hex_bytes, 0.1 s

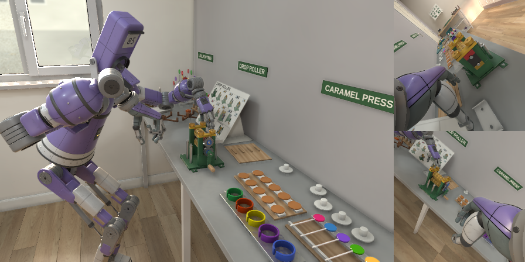R -152 339 829, 0 100 0, 86 0 51, 28, tips 15 25 124, 24 69 125, 6 68 125, -10 40 66. L 55 467 1358, 19 98 8, -37 0 93, 96, tips 15 9 124, 24 -102 125, 7 -102 125, -10 -40 66. Base. Camera 592, 0 35 94, 100 -1 0

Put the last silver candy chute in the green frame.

800800800800800800B4280080080080080080080080080080080080082A8718F38047B17FD000800800800800800800800800800800800800800800800
